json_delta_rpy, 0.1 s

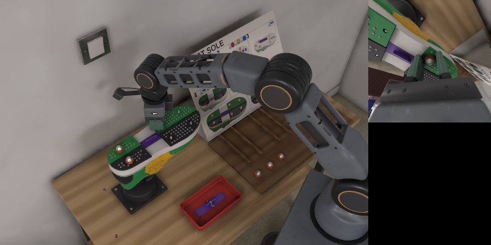R 607 35 225, 0 0 -100, 53 -85 0, 30. Camera 141 633 1118, 34 -54 -77, -85 -52 -1

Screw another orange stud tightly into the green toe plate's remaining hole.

{"arm": {"position": {"x": -0.1, "y": 0.1, "z": 5.9}, "rotation": {"roll": 0.0, "pitch": 0.0, "yaw": 2.5}}}
